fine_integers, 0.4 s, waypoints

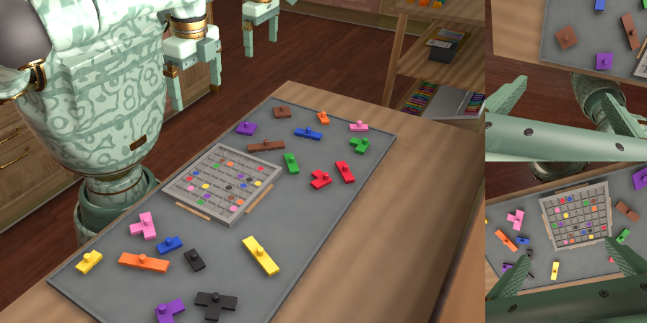R 410 -21 1078, 0 0 -100, 0 100 0, 110. L 321 351 1022, 0 0 -100, 0 -100 0, 110. Base. Camera 929 -578 1491, -47 63 -62, 82 57 -3
41041,-2133,107765,3,31411,-1,11000,32085,35115,102171,31415,17,11,11000,0,0,0

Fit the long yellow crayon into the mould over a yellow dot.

41697,-2410,105735,2136,31435,-73,10600,32121,35098,102161,31417,11,-2,11000,3,-14,-1
